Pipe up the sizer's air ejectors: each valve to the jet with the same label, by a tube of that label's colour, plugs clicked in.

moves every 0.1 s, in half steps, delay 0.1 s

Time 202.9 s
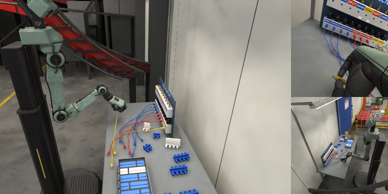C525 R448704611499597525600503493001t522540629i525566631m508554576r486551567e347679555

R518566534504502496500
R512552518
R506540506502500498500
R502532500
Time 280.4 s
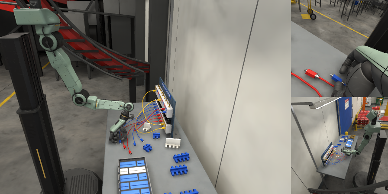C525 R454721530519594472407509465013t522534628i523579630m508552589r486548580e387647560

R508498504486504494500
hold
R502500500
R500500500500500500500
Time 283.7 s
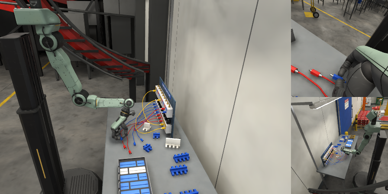C525 R459710532527594479411516457000t522541628i525567631m508553582r486549573e384648560

R536416529502458476500t501506498i501494497m500500499r500500499
R536412532500452476500t500507498
R537404539498446478500t500507497i501493496m500500498r500501498
R545400545494444480500t500508497i501492496
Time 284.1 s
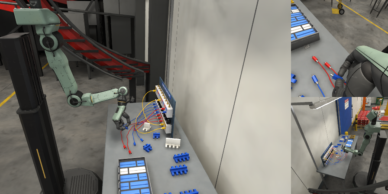C525 R467693538545589491431528433000t522542629i525567631m508553582r486549572e377650561

R557402553490442484500
R571414559486442490500t501509496i502491495m500501498r500500498
R585428563484444496500
R593440567482446502500t501510495i502489494m500501498r500501498
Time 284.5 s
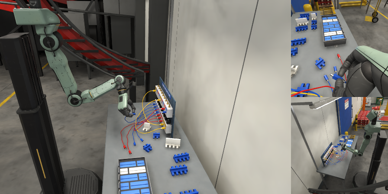C525 R481673550553584506469527409000t522542629i525568631m508553580r486550571e376650563

R597452571480450508500
R597470569480456512500t501511495i502488494m500500498r500501499
R591494559482466518500
R583512549484472522500
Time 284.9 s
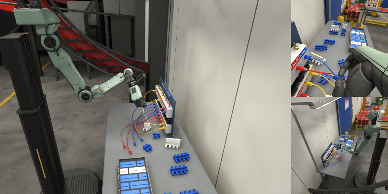C525 R504665567541591510504510401000t522542629i524567632m508554577r486551569e398642571

R577522537488480520500
R572526527492488516500i502488493m500500499r500500499
R556526517496494508500
R542522509
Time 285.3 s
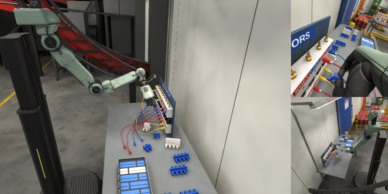C525 R518670573528596507514503401000t522542629i524567632m508554576r486551568e410634575

R522514502
R508504498
Rt501510495i502489493
Rt501507497i502492495m500501499r500501499
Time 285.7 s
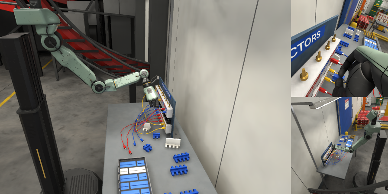C525 R522672573528596507514503401000t522542629i524567632m508554576r486551568e415631576

Rt500505498i501494496
hold
R500500500
R510500502500498502500
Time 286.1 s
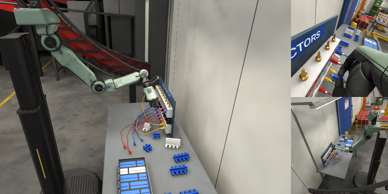C525 R522672573529596508514504401000t522542629i524567632m508555575r486552567e415631576

R520498502500496504500
R522498502
R518498502500498502500
R514500502
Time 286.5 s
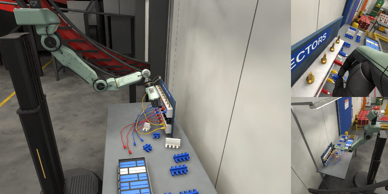C525 R526672574526596508516504401000t522542629i524567632m508555575r486552567e419627577

R512498502
R506498502500500498500
Rt501506497i501492495m500500501r500499500
Rt502507497i502491495
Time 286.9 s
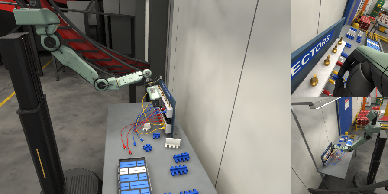C525 R527672574526596508516504401000t521542629i524567632m508555575r486552567e421626577

Rt502509496i502490494
Rt502510496i502489494
Rt502513494i503487492m500499500r500500501
R504500502500504502500t504520489i505480486m500499501
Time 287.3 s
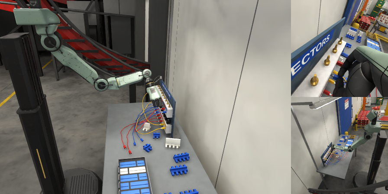C525 R527672574527596508516504401000t521542629i524567632m508555576r486551567e420626577

R504500504500508502500t504524486i505476482
R510498506
R514500506t505525486i506475482m500500499
R518498506
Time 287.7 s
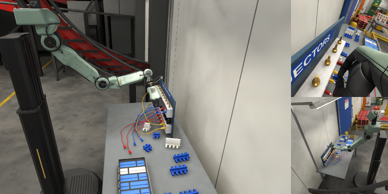C525 R528672574526596507512504401000t521543629i525568632m508554577r486552568e422625578

R524498506
R526500506
R528500508
R526500508
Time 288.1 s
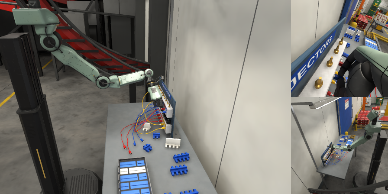C525 R529672574525596507512504401000t518544628i524568632m508554576r486552568e425622578

hold
hold
hold
hold
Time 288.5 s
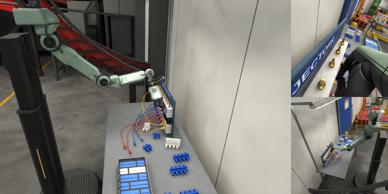C525 R530672574526596507512504401000t517544628i524568632m508554576r486552568e425622578

R510500504t507519489i505479486
R504500502t503508496i502491495
R502500502t500499500i500500501
R496500500i500501500
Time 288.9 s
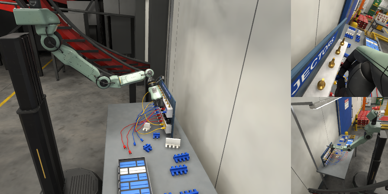C525 R530672574526596507512504401000t518544628i524569633m508554576r486552568e424623578

R486498498t500499500
R472494496t500499500i500501499
R462476493500502500500t500497500i500503500
R454460483500508498500t501493500i499508499m500499503r500499503
